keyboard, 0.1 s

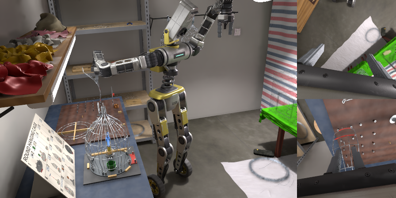R -434 594 1841, -16 99 -4, 21 0 -98, 27. L 474 260 1640, 0 100 0, 75 0 67, 110. Base. Camera 791, -2 38 92, 100 6 0

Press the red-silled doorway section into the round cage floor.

R> f1
